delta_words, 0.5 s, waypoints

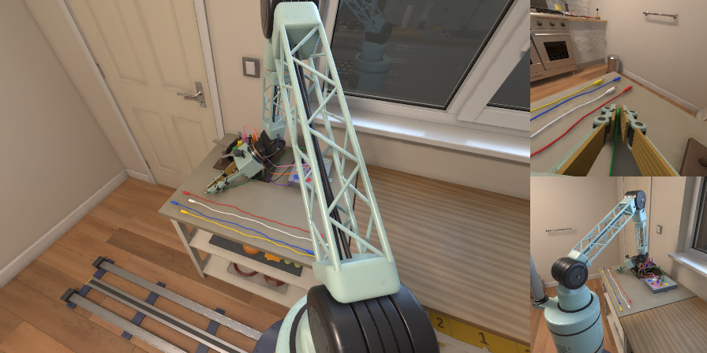R -232 732 666, -78 57 -25, -31 0 95, 11. Base. Camera 1560, 0 71 71, 100 0 0

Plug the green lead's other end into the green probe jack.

R up 27 away 2 tipnear 1 cw 1 tipright 5 close 11 B500500500
